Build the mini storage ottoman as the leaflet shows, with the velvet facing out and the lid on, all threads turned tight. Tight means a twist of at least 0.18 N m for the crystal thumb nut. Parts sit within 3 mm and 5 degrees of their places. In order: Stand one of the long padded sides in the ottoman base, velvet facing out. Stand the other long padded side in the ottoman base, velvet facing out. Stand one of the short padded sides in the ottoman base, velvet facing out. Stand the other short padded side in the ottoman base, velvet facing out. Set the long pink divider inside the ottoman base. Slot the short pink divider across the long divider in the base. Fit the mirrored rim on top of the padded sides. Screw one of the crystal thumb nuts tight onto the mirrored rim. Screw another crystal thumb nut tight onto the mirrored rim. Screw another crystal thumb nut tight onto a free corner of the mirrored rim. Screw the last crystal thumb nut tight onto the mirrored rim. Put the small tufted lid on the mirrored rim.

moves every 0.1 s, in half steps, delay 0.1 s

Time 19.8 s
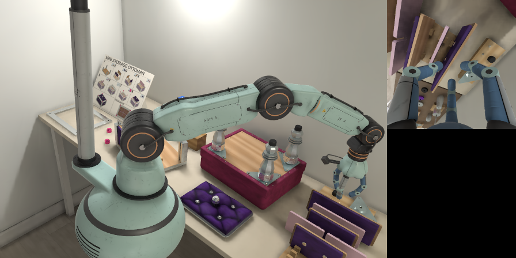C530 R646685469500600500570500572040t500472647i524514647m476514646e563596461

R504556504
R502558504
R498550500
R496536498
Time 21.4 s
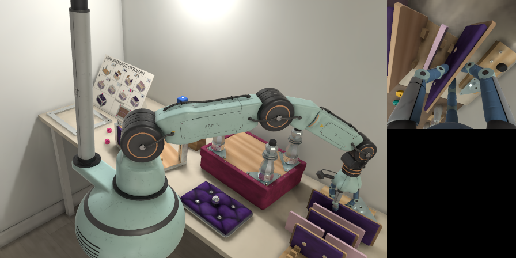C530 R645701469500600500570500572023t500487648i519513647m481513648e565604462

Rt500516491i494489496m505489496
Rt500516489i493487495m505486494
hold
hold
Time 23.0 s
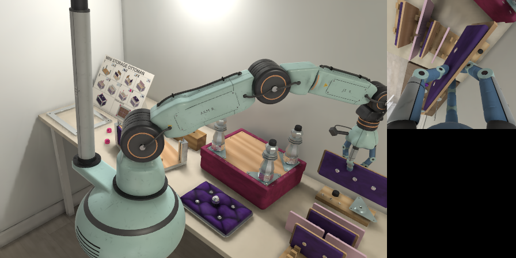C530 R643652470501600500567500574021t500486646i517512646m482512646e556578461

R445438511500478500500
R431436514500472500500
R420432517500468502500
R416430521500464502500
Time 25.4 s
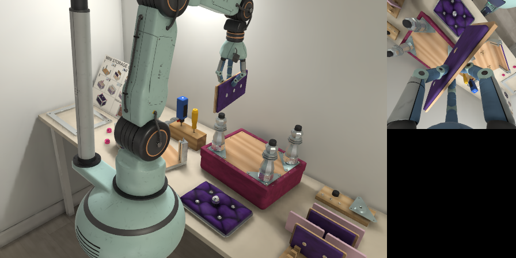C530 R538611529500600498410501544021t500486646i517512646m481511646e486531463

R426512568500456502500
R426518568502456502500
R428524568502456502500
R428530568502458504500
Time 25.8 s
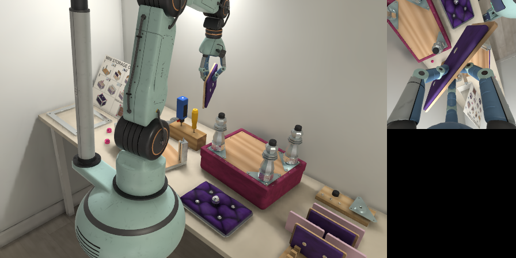C530 R521615544500600498401501511021t500486646i517512646m481511646e485532469

R432540566502460504500
R436552565502460502500
R439562561502462502500
R443574557502464502500
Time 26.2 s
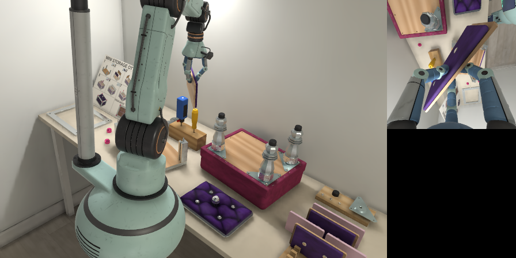C530 R506625558500600498402499480021t500486646i517512646m481511646e485536481

R447582556502466500500
R451584552502470500500
R456582546502472502500
R465576539502476502500
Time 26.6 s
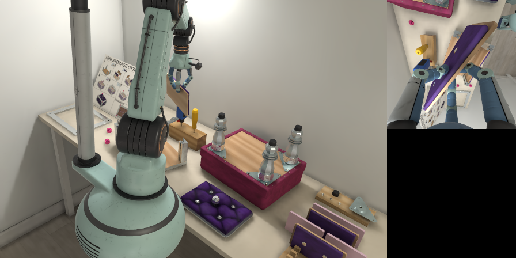C530 R495643570500600498410499456021t500486646i517512646m481511646e484543495

R476570528502484500500
R485570517500490500500
R493570507
R498562504502498500500
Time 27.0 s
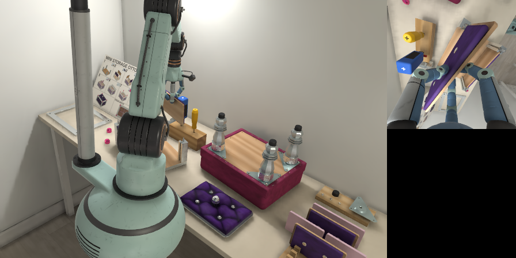C530 R489658575500600497416498446021t500486646i517512646m481511646e483549505

R500546500
R500524498
hold
hold
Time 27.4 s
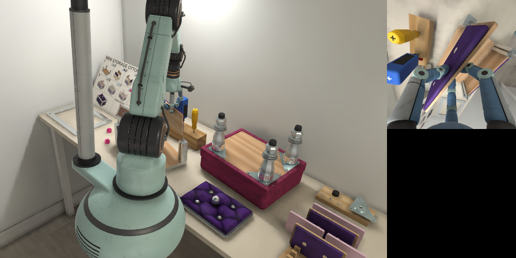C530 R489667576500600498416499445021t500486646i517512646m481511646e483551508

hold
R500500500500500502500
R502504502
R502508502502498502500
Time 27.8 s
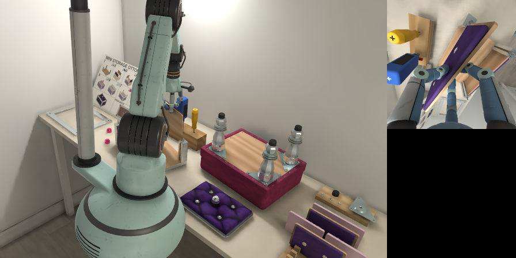C530 R489667576499600498416498446021t500486646i517512646m481511646e484551508

R502510502502498502500
R502510502500500504500
R504510504500500504500
R504510502502498502500
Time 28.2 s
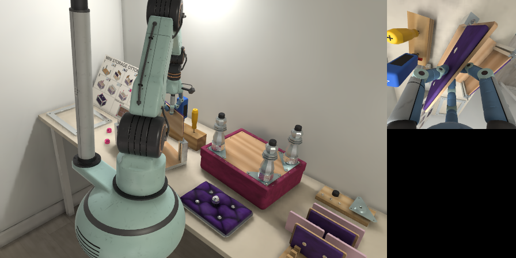C530 R490670576497600499417496445021t500486646i517512646m481511646e485553509

R502510500
R500508500
R498508500
R498510500
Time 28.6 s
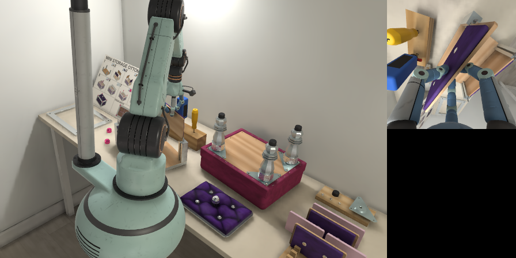C530 R490672577496600499417497444021t500486646i517512646m481511646e485554510

R500510500
R500510500
R500508500
R500508500
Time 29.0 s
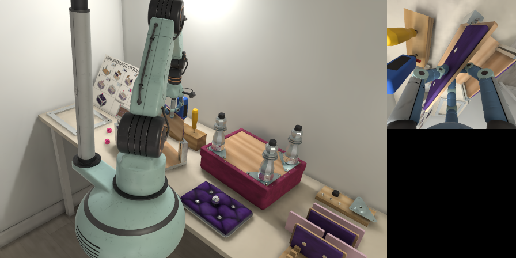C530 R490674577496600499417496444021t500486646i517512646m481511646e485555511

hold
hold
R500500500t500503500i502498500m500499500
R500500500t500505500i503497500m501498500
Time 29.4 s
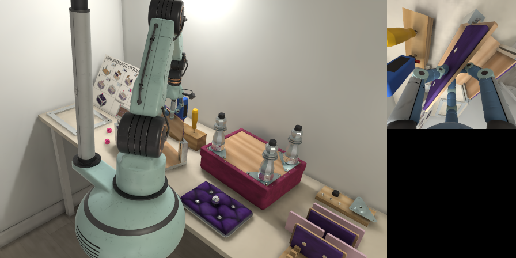C530 R490675577496600499417497444021t500486647i517512646m481511646e485555512

R500502500t500507500i504495500m501497501
R500522500t500511498i503493500m502495501
R500546500t500513495i502491500m503494500
R500562498t500515492i501490499m504492498
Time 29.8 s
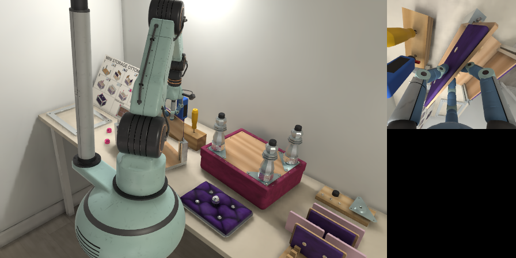C530 R490678577496600500417497444024t500486650i519513647m481512649e485557514

R500570496
R500572498
R498568498t500502497i496496498m499497497
R498554498t500503496i495494497m496496497
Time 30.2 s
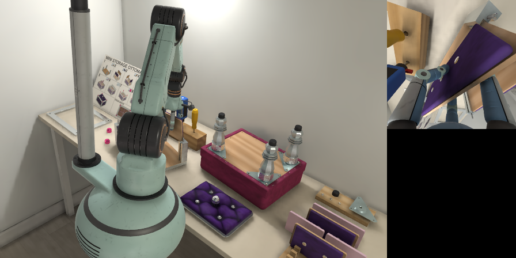C530 R490692577496600499417497444023t500487648i520513648m483513648e486565521

R500536500t500505495i493492495m494495497
R500518500500500502500t500509494i495490495m495493497
Rt500511495i497489496m498492499
Rt500514496i500488498m501491501
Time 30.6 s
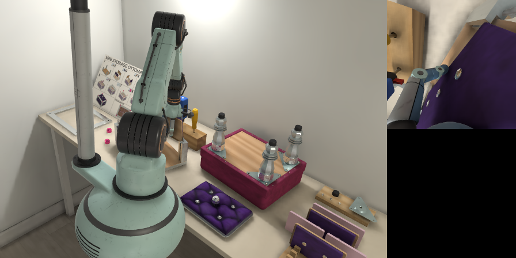C530 R490698576496600499417496444022t500485646i516511645m479511645e487567523

hold
Rt500502500i502499501m502500501
Rt500500499i500499500m501500499
R500504500t500499498i500500499m499500498
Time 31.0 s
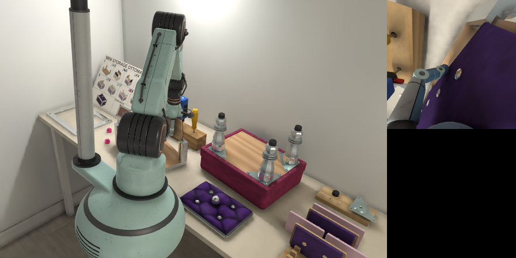C530 R490698576496600499417496444023t500485647i517512646m480512647e487567523

R500500500t500497498i502501499m496501498
R500496500t500496499i504502499m494502499
R498482502498500498500t500488500i508502500m491504500
R496466502494500495500t500490501i508502501m493504501
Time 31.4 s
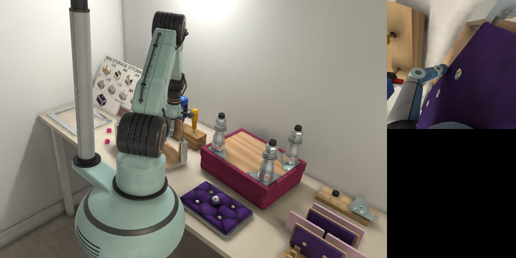C530 R490697576496600499417496444031t500481646i519514645m476514645e486566522

R494458503491500491500i504500501m499501501
R493456507487502489500i501499501m504498501
R495458510485502487500
R495458510487502487500
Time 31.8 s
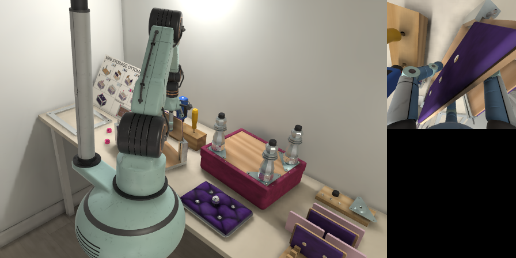C530 R489688577502600491416497445041t500472647i524514646m474515646e482564521

R497460510489502491500
R499466510492500495500
R501482506496500498500
R502496500498500498500
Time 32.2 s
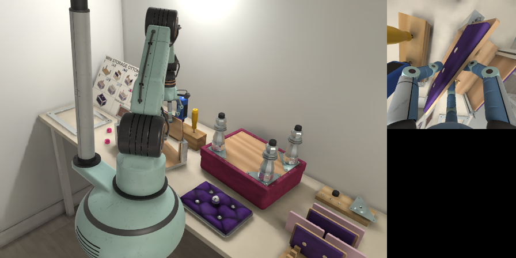C530 R488680579508598484416498446040t500472647i524514646m476514646e481564521

R500500500
hold
hold
hold
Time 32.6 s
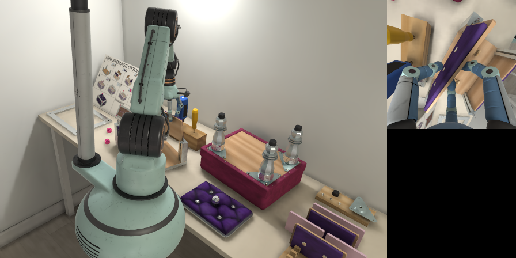C530 R488680579509598484416499446040t500472647i524514646m476514647e480564521

Rt500515500i494497500m506497500
hold
Rt500513500m506497500
Ri495497500m507495499
Rt500508499i495495500m507493499
